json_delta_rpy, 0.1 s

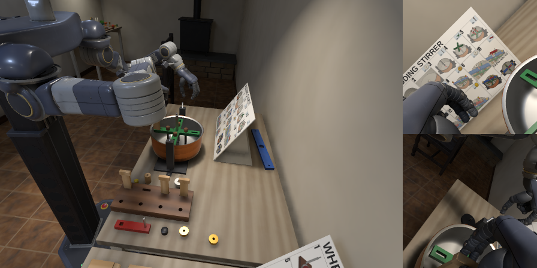R 325 90 264, 1 1 -100, 22 98 1, 8, tips 15 35 125, 24 58 126, 7 59 125, -10 43 56, -22 42 50. L 471 271 243, 0 0 -100, -94 34 0, 32, tips 15 -23 124, 24 -70 126, 6 -70 125, -10 -40 66, -21 -39 59. Base. Camera 441 -714 696, 9 81 -57, 100 -7 7

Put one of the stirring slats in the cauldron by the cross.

{"right": {"position": {"x": 1.4, "y": 17.0, "z": -3.7}, "grip": 0.00}}
